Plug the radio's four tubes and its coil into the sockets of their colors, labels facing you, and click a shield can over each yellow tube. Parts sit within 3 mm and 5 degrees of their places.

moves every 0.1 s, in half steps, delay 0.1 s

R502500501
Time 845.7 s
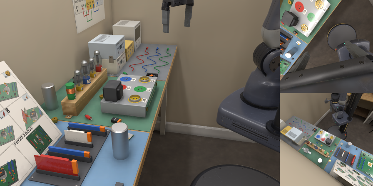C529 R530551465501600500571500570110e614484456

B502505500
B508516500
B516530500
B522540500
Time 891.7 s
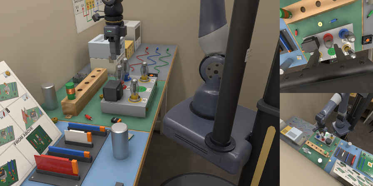C529 R471580478500600501519499598045e543487449

R416516454500476500500
R415518451500476500500
R413518450499476502500
R413518450499476502500
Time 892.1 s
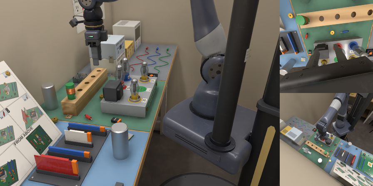C529 R453583468500600501501499600045e529491449

R415520451499476502500
R424526456499478502500
R441532467499482502500
R465534482
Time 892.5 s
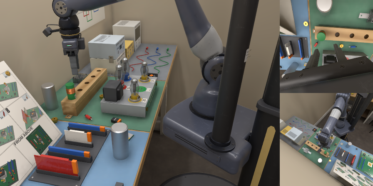C529 R435588457500600500483500599045e513499447

R488532494
R501518498
R503504499500500500500
hold
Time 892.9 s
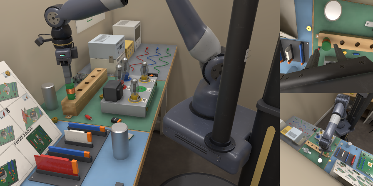C529 R430595455500600500479500598045e508503447

hold
R502510501500498500500
R502524501
R502536501500498500500
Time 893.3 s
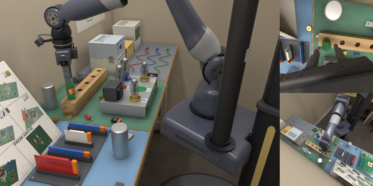C529 R430595455500600500479500598045e507504447

R502538501
R504534502
R502526501
R502514501
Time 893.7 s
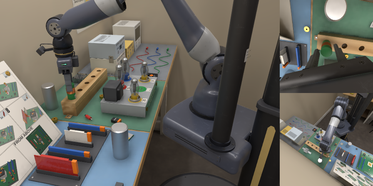C529 R430604455500600500478500598045e504506447

hold
hold
R503498499500500500460
R503498499500500500460
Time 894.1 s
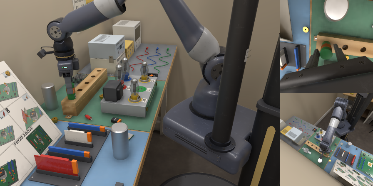C529 R430606455500600500478500598045e504506447

R503498499499500502460
R502498501499500502464
hold
hold
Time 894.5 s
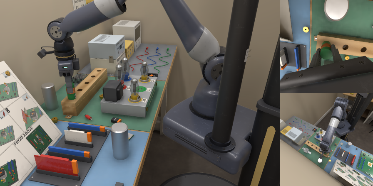C529 R430606455500600500478500598030e504506447

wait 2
R503482499
R504464500
R506436501
R513416505
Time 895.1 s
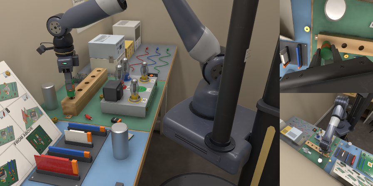C529 R430600455499600500478500598030e505505447

R535414511500504500500
R561426518500510500500
R582456525500516500500
R595480529501520498500
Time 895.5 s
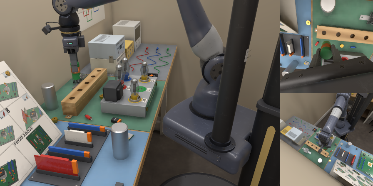C529 R439584458499600500483500599030e516497447

R599496531501520498500
R599504531500520500500
R601506530500518500500
R601506530500518500500
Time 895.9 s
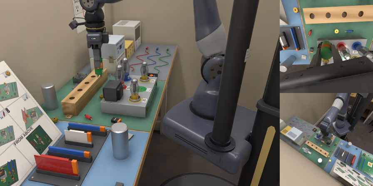C529 R460583464499600500498500600030e533489447

R601506532500518500500
R601508532500520500500
R601512532499520497500
R595520529501518498500
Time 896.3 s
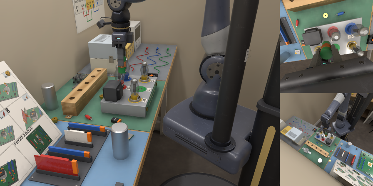C529 R482585471498600500512500599030e550485445

R576544524501514498500
R552562518500510500500
R527558509
R510540503
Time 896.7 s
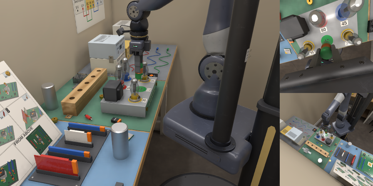C529 R496596475499600500522501598030e556484444

R502518501
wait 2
R500500500
hold
R500504500
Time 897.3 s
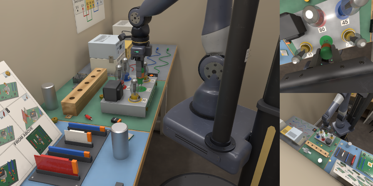C529 R497600476499600500522500598030e553485446

R500510500499500497500
R500516500
R500518500
R500520500
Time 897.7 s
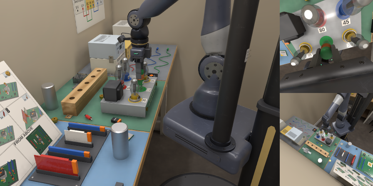C529 R497602475500600500522500598030e551485447

R500518500
R502518501
R502522501
R502524501
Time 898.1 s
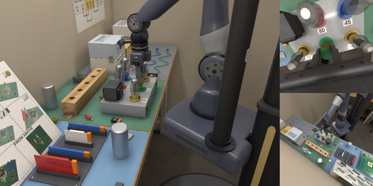C529 R496605475500600499522500598031e548486449

R502526501
R502528501
hold
hold
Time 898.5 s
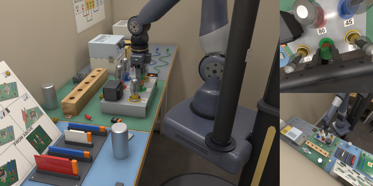C529 R497607475500600499521501598031e546486449

R502514501
R502510501
R502504501
R502498501
hold
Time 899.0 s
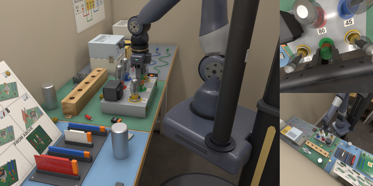C529 R497607475500600500521500598030e547486449

hold
R502496501501502498514
hold
R500498500500500500500
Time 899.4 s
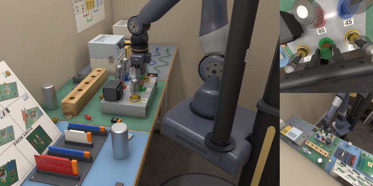C529 R497607475500600500522500598041e547486449

hold
hold
R502500501
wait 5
R500502500
hold
hold
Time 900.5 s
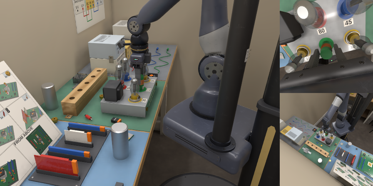C529 R496607475500600500522500598044e547486449

hold
R502484501
R502464501
R501436498
R500418491500500500521
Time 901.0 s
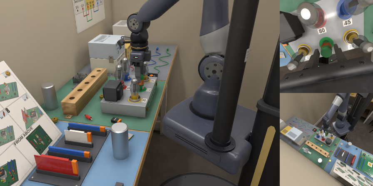C529 R496603475500600500522500598044e550485448

R496422469
R493442444
R487472421
R484494406
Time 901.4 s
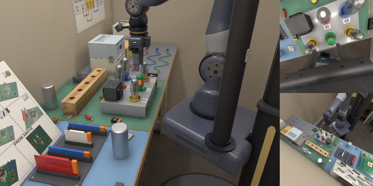C529 R495588469500600500522500598063e561484441

R482506396
R484508397
R484510397
R484510397
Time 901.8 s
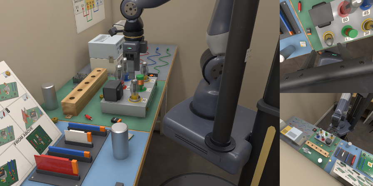C529 R492588447501600501522499598065e563484441

R482510396497500501500
R483510399
R484510397
R484510397
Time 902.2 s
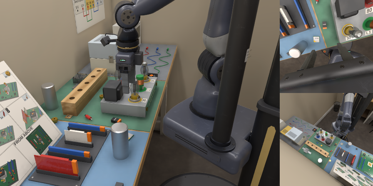C529 R488590425500600501522499598065e557484439

R484510397
R483510399
R485518411
R487528426
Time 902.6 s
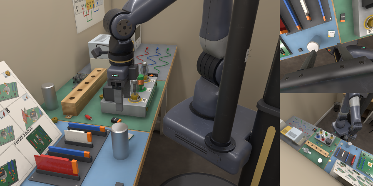C529 R484592403500600501522499598065e548486433

R492534455
R498532483
R501520498
hold
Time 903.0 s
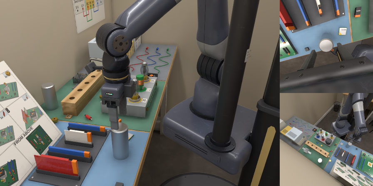C529 R483598392500600501522499598065e540488427

hold
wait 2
R499512502
R499526502
R499538502
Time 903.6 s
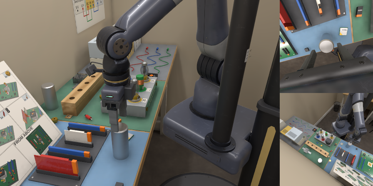C529 R482600392500600500522500598065e539489426

R501542503
R501538503
R502528501
R502514501
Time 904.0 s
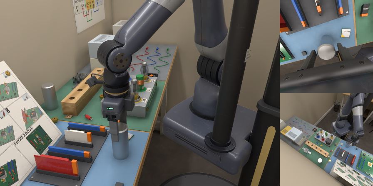C529 R482609392500600500522500598065e534491423

hold
hold
R502498501500500500460
R502500501500500500460
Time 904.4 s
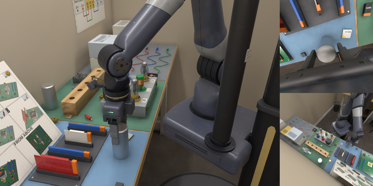C529 R482611392500600500522500598065e533491422

R502500501500500500460
R501498503500500500460
R501498503500500500490
R502500501500500500490
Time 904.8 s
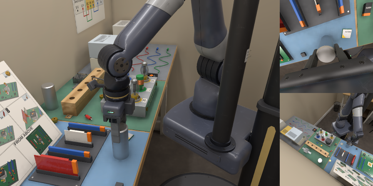C529 R482610392500600500522500598049e533491422

R502500501500500500490
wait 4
R500484500
R501464503
R503436508
